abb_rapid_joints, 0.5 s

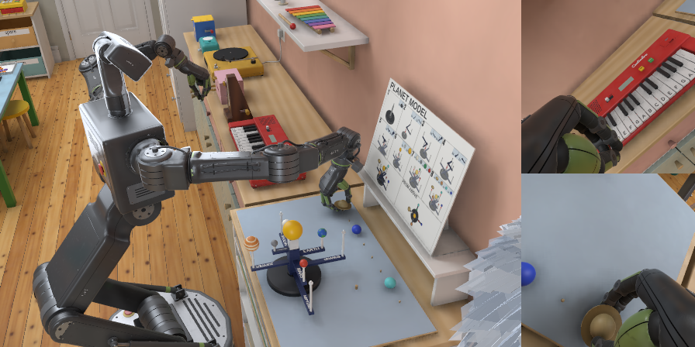R joints 90 33 -105 54 106 -88 -144, 580 -304 820, 40 -12 -91, -87 26 -42, 26, tips 14 26 124, 24 67 125, 7 67 125, -10 43 56, -22 42 51. L joints 131 86 -109 125 95 -71 16, 391 312 1014, 0 0 -100, -91 42 0, 0, tips 15 -43 124, 24 -51 125, 5 -51 125, -10 -41 61, -22 -40 55. Torso joints 344. Base. Camera -257 -1346 1802, 39 74 -54, 87 -50 -5
T_ROB_R: MoveAbsJ [90.2,32.8,-104.6,53.6,106.4,-88.1,-144.3], vmax, fine, tool0;
T_ROB_R: g_MoveTo 26.4;
T_ROB_R: Set_thumb [14.5,25.8,124.3];
T_ROB_R: Set_index [23.7,67.2,125.2];
T_ROB_R: Set_middle [6.6,67.4,124.6];
T_ROB_R: Set_ring [-10.0,43.2,55.6];
T_ROB_R: Set_little [-21.6,41.5,50.8];
T_ROB_L: MoveAbsJ [131.5,86.3,-109.4,124.8,95.2,-70.7,15.6], vmax, fine, tool0;
T_ROB_L: g_MoveTo 0.0;
T_ROB_L: Set_thumb [14.9,-42.6,123.8];
T_ROB_L: Set_index [23.5,-51.0,125.3];
T_ROB_L: Set_middle [5.5,-50.6,124.7];
T_ROB_L: Set_ring [-9.7,-41.3,60.6];
T_ROB_L: Set_little [-21.6,-40.3,55.1];
Set_torso [343.8];
Set_base [0.0,0.0,0.0];

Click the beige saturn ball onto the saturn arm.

T_ROB_R: MoveAbsJ [91.4,33.0,-104.0,54.0,106.5,-89.8,-143.9], vmax, fine, tool0;
T_ROB_R: g_MoveTo 11.1;
T_ROB_R: Set_thumb [15.8,40.3,120.9];
T_ROB_R: Set_index [22.8,61.2,124.2];
T_ROB_R: Set_middle [6.5,64.0,123.5];
T_ROB_R: Set_ring [-10.1,43.5,55.4];
T_ROB_R: Set_little [-21.0,41.0,51.2];
T_ROB_L: MoveAbsJ [131.4,86.3,-109.4,124.7,95.2,-70.7,15.5], vmax, fine, tool0;
T_ROB_L: g_MoveTo 0.2;
T_ROB_L: Set_thumb [15.1,-45.2,123.0];
T_ROB_L: Set_index [23.6,-48.6,124.9];
T_ROB_L: Set_middle [6.3,-48.5,124.1];
T_ROB_L: Set_little [-20.7,-40.1,54.4];
